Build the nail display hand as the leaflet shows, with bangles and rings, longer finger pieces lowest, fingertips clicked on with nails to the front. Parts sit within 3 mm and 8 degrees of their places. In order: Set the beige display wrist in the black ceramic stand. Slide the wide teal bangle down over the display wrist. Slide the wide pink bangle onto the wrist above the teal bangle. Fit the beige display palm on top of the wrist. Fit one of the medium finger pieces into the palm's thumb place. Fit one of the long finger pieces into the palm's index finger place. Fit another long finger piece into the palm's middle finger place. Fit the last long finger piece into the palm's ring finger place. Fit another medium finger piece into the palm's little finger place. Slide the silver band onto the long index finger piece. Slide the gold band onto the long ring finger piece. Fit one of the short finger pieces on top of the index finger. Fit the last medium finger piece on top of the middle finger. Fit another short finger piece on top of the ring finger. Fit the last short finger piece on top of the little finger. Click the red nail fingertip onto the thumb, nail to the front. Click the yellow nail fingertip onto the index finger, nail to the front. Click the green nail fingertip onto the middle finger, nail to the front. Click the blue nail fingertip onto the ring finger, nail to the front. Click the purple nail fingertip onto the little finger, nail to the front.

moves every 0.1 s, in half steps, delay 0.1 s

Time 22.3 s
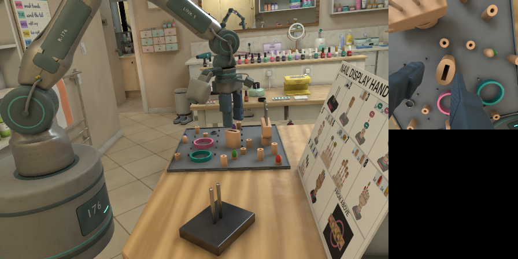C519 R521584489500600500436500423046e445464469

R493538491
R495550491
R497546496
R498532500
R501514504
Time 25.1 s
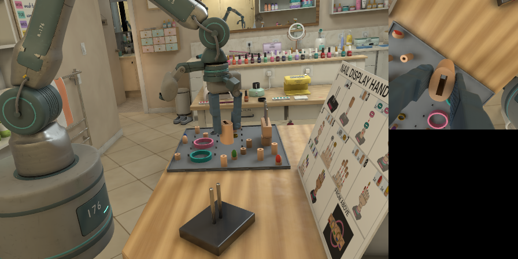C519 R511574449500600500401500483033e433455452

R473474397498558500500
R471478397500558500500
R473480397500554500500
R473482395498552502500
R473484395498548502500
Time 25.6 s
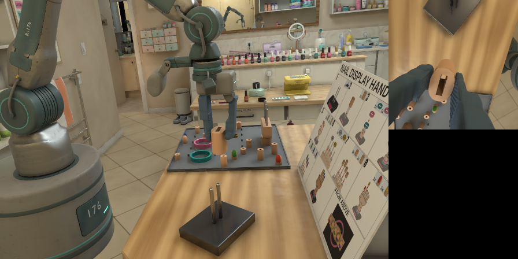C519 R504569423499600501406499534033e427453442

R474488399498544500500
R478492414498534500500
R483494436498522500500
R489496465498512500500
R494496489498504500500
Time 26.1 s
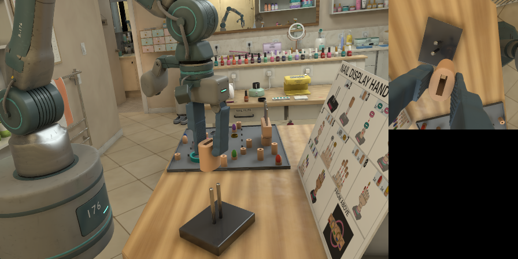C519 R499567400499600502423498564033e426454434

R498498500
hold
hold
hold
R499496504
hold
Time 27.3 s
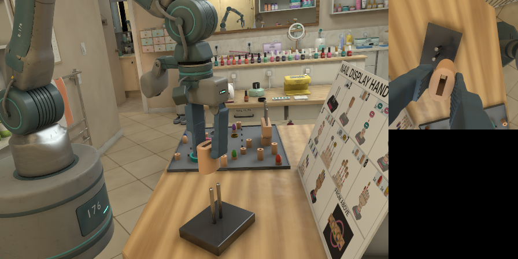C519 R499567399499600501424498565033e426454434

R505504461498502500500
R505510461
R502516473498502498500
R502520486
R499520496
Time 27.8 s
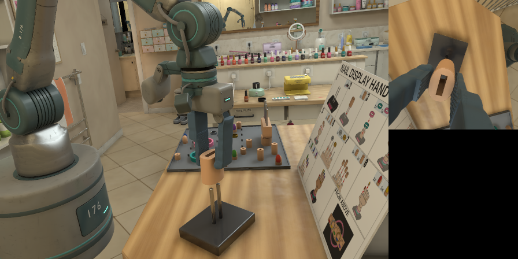C519 R500569390499600501425499566033e429456430

R498514500
R498506502
hold
hold
R498520502
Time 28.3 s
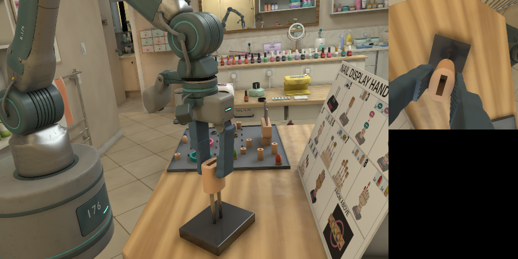C519 R500573390499600500425499566033e430457429

R498544502
R498564502
R498566502
R496560503
R496546503
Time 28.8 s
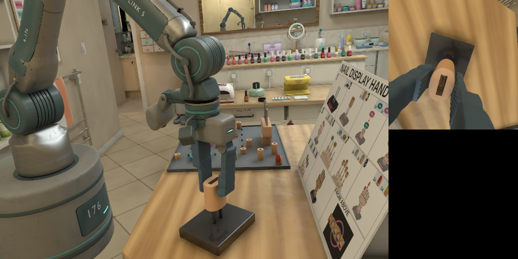C519 R500584390499600500425499566033e436461426

R496526503
R498510502500500502510
R498500502500500502509
hold
hold
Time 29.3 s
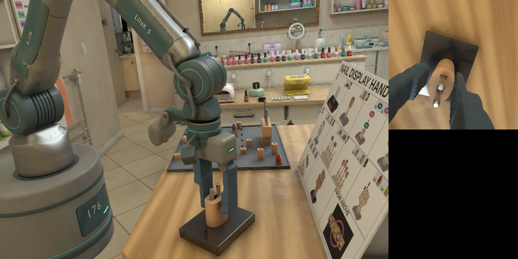C519 R500591390498600500425499566043e439464424

hold
hold
R496494503
R494488503
R496462503
R497434506500502498500
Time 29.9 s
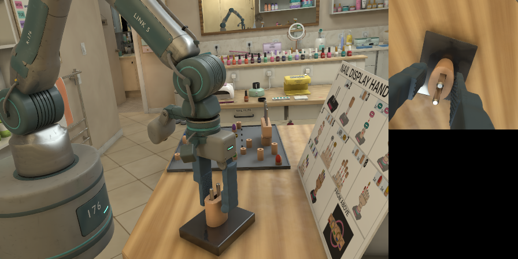C519 R500590390498600500425499566042e438463424

R497412523500504500500
R494412547502508500536
R495436577502510502500
R492468602502512502500
R490494617502514502500
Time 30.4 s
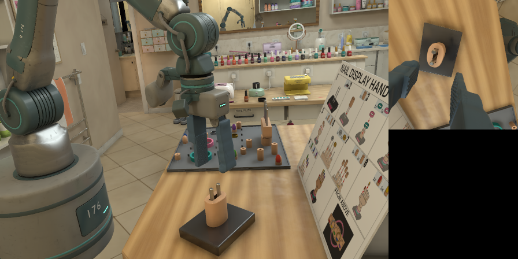C519 R499572401498600501429498570066e429455432

R490508617504514501500
R488518615506514501500
R490524615506516503500
R490526615505516503500
R490528615504516501500
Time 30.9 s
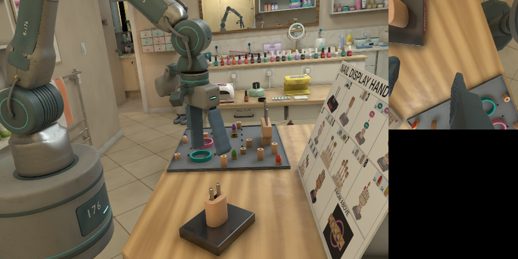C519 R497576430497600504439495579078e426452443

R488532613506516501500
R487532611506516501500
R489532611506514501500
R489532611504514501500
R489534613504514501500
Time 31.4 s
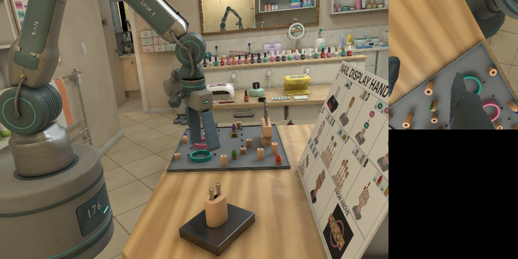C519 R494584459496600507450492587078e428453452

R489532609504512501500
R491524594504508501500
R492518572504506501500
R496510541
hold
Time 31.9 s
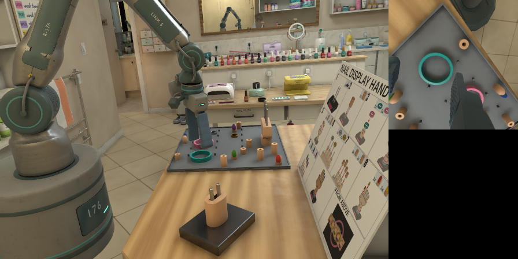C519 R492591482495600508458490590078e433456463

R498498500
hold
hold
hold
R497498496
hold
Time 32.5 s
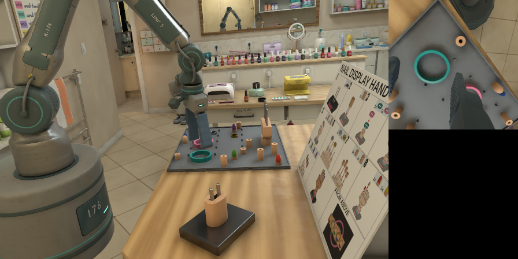C519 R492591483495599509458489590078e433456463

R497498496
hold
hold
R500520498
R500542498
R500552498
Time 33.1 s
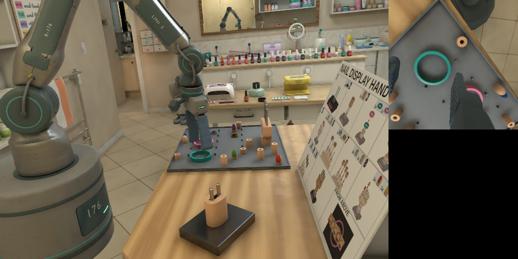C519 R492594482495599509458489590078e434457463

R498546498
R498530498
R498516498
hold
hold
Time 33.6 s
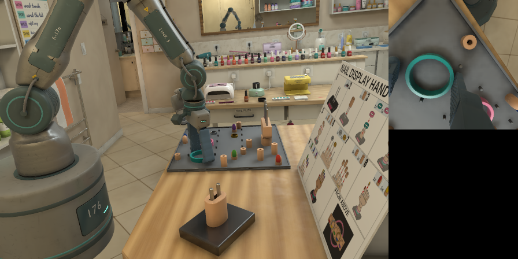C519 R493603482495599509458489590078e442461465

R498498500
R498498500500500500483
hold
hold
hold
hold
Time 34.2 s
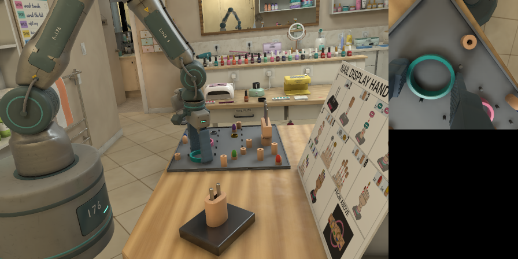C519 R493603482495599509458489590066e442461465

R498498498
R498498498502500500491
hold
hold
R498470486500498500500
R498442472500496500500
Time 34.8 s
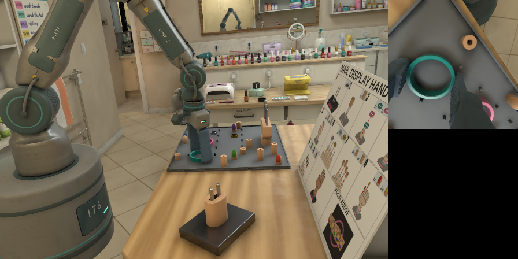C519 R493603482495599510458489590066e442461465

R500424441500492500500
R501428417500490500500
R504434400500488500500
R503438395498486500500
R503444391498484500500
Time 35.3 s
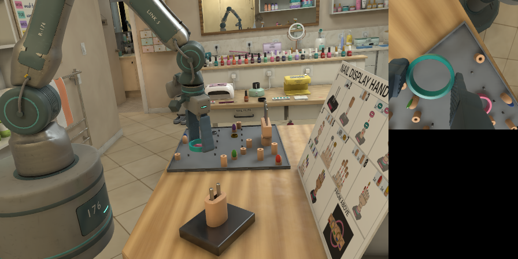C519 R493587467495599510452488587067e431454456

R503448389498484500500
R502454387498482500500
R504458386496482501500
R504466384496482501500
R506472382498484500500
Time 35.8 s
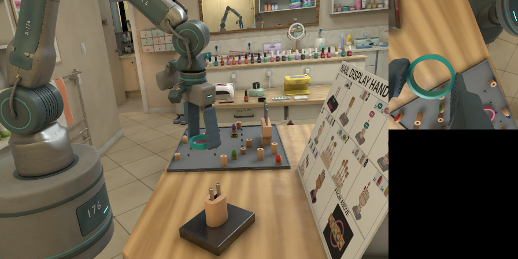C519 R494575439494599510440489579066e425452446

R505480380498484500500
R505486378498484500500
R503496380498486500500
R504508384498488500500
R504516400498490500500
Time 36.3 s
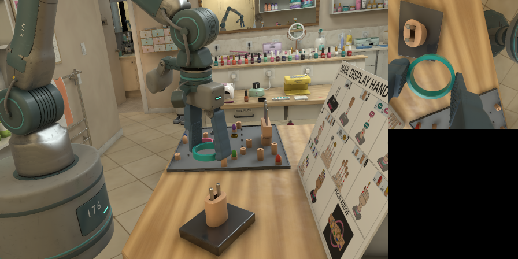C519 R496570409493599509429489570066e428454435

R501520423496492501500
R500514458
R500504486
R500498500
hold
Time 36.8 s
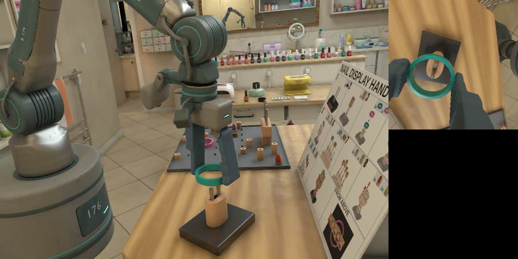C519 R497574392492599507426489566066e432459427

hold
hold
R499498504
hold
hold
hold
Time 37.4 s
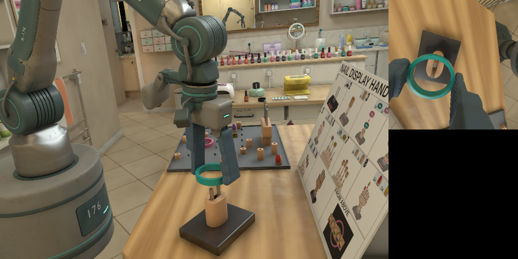C519 R497574393492599507426489566066e432459427

R498516502
R500538502498498500500
R500560502
R498570500498500500500
R496572501
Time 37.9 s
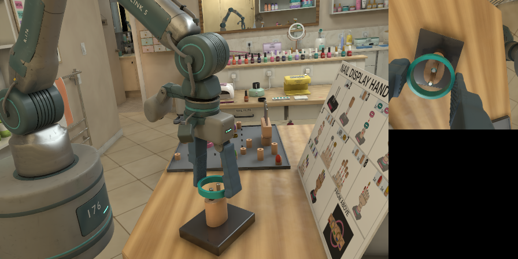C519 R497583393491599506425489565066e436461426

R496568503
R498554502
R498538502
R498520502
R498508502500500500510
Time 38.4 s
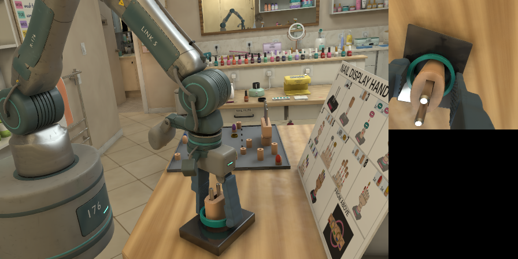C519 R497598393491599506425490566066e443467422

R498500502500500500508
hold
hold
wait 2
R498494502
R496486503
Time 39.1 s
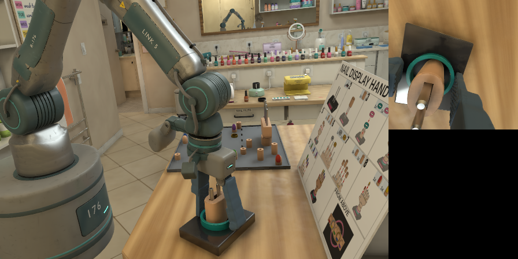C519 R497598393491599506425489566074e443467422

R497460505
R497432506500502500504
R499408522500506500500
R498402545500508500500
R498416575500510500500
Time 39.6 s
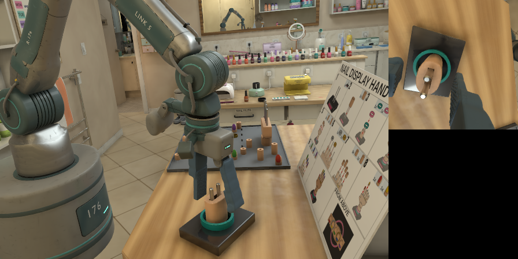C519 R497586394492599506427490567074e437462425

R497436595500512500500
R499458609500514500500
R500474615500514500500
R499490619502514500500
R499500621502514500500
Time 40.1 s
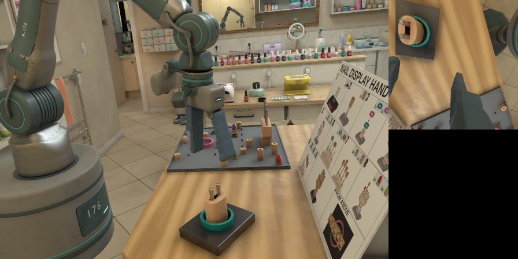C519 R496572418493600506434491575078e427454439

R499508619502516500500
R499510619502516500500
R498516617504516499500
R498520617504516499500
R498524615504516499500
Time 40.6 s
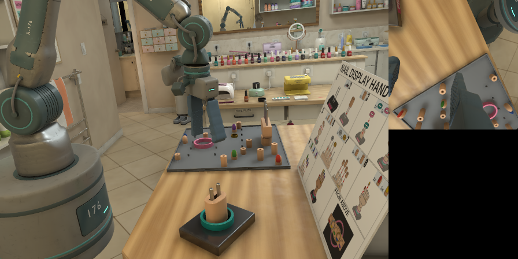C519 R496574448494600507445491583078e425452450

R498526617504516499500
R498528615502516500500
R498530615502516498500
R498532613504514497500
R498534613504512499500
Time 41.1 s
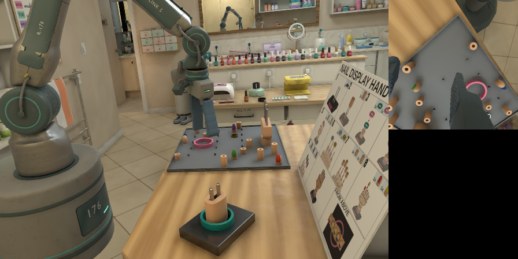C519 R496580477495600508457491590078e429454460

R500534613504512499500
R499536609504512499500
R499532593504510499500
R496526573502506500500
R498514543
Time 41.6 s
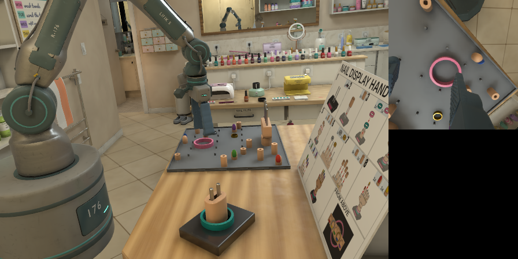C519 R496589505496599509467490594078e436459473

hold
hold
hold
hold
hold
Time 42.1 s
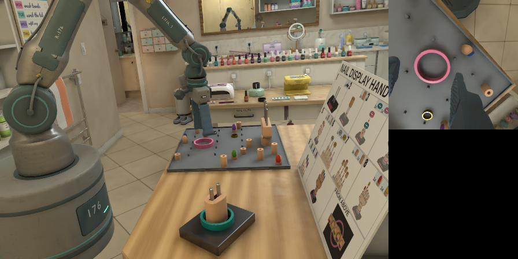C519 R496591510496599510468489594078e437460476

hold
R497498496
hold
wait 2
R498518498
R498540498
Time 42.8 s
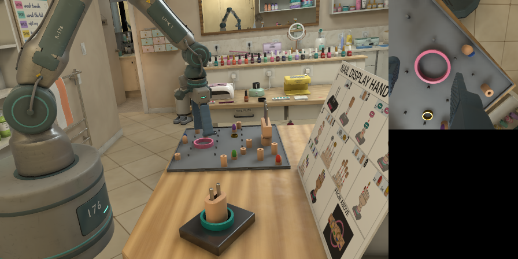C519 R496591510496599510468489594078e437460476

R498552498
R498546498
R496530499
R498516498
hold
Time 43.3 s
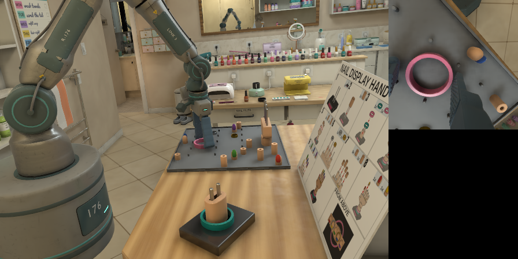C519 R496602510496599510468489594078e443465478

hold
R498498498500500500483
hold
hold
hold
hold
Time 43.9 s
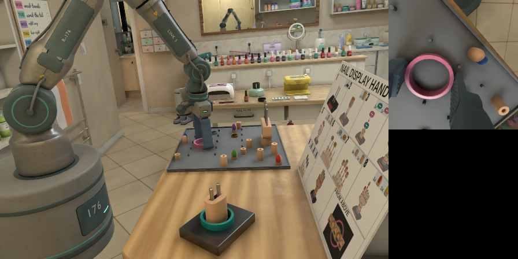C519 R496603510496599510468489594067e443465478

hold
hold
R498498500502500500490
hold
hold
hold
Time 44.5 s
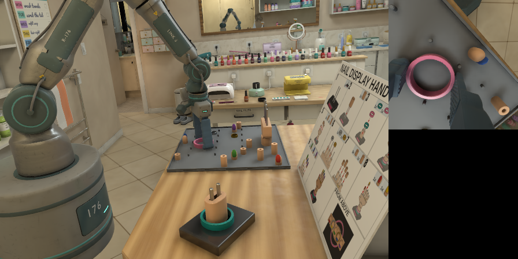C519 R496603510496599510468489594066e443465479

hold
R497472494
R498444482500498500500
R497430452500494500500
R495438422500492500500
R496450402500490500500
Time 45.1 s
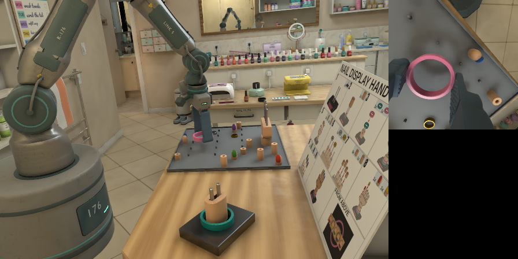C519 R496594506496599510466489593066e438461474

R495458396498488500500
R495464394498486500500
R495466394498486500500
R495470392498486500500
R495472390498484500500
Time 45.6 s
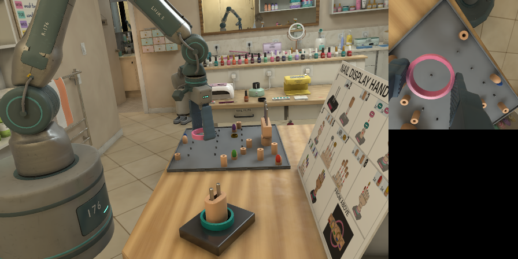C519 R496584480496599511456488589066e431454461

R497474389498484500500
R497476389496484501500
R497478389496484501500
R495480390498484500500
R495480390498484500500
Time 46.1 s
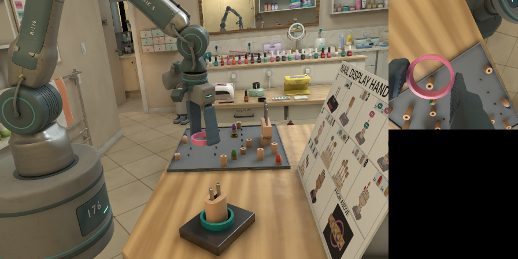C519 R495578452494599510444489582066e427452450

R496482387498484500500
R498482387498484500500
R496484387498486500500
R497486389496486501500
R497490389496486501500
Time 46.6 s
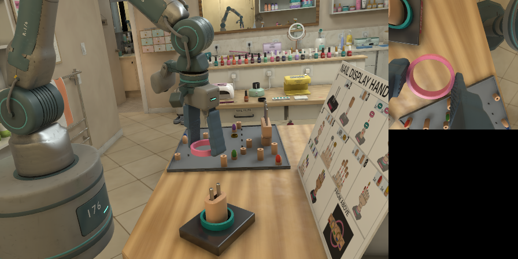C519 R495574424493599510433488574066e426453441

R497494389498488500500
R497496393498490500500
R496504412498492500500
R497510436498494500500
R497510466
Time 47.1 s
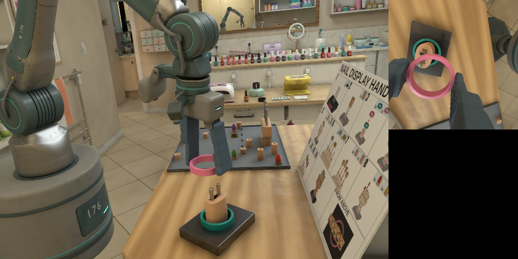C519 R494572398492599509426489567066e429456430

R498502488
hold
hold
R500498502
hold
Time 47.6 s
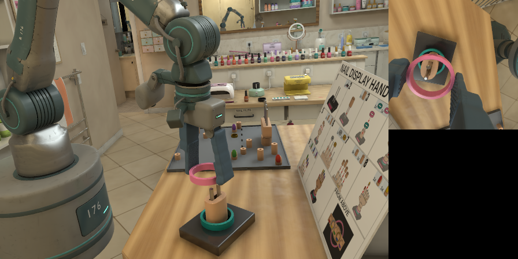C519 R494574393492599508426489566066e430457428

R500498502
R501498504
hold
hold
hold
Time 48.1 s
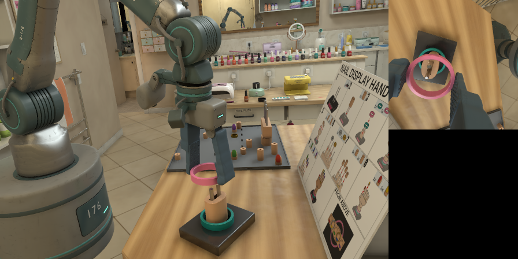C519 R494574393492599508426489566066e431458428

R506512501498498500500
R514528500496498501500
R514550498
R506560499
R500564500
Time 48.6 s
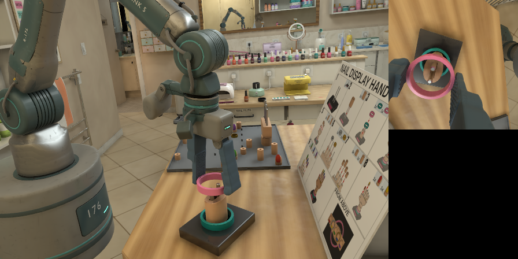C519 R497581393491599506425489565066e435460426

R498558502
R498548502
R498534502
R498518502
R498508500500500500510
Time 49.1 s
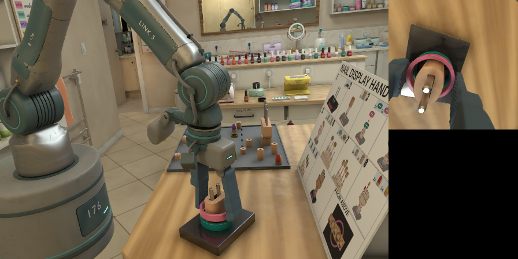C519 R497594393491599506425490565066e441465423

R498500500500500500507
hold
hold
R498498502
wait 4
R496496503
hold
